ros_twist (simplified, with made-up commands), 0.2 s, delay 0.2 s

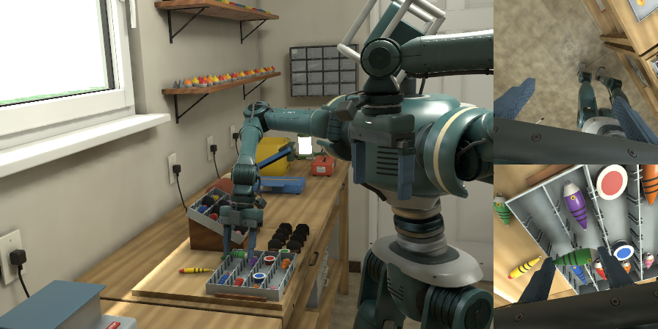R 379 -244 78, 20 17 -96, -66 75 -1, 61. L 314 274 376, 0 0 -100, 0 -100 0, 110. Base. Camera 831 946 603, -37 -90 -22, -92 39 -5

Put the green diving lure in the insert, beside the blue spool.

right_twist: {linear: {x: -0.066, y: 0.097, z: -0.001}, angular: {x: -0.02, y: -0.01, z: 1.60}}
right_gripper: {position: 0.051}
left_twist: {linear: {x: 0.000, y: 0.000, z: 0.000}, angular: {x: 0.00, y: 0.00, z: 0.00}}
left_gripper: {position: 0.110}
cmd_vel: {linear: {x: 0.000, y: 0.000}, angular: {z: 0.00}}
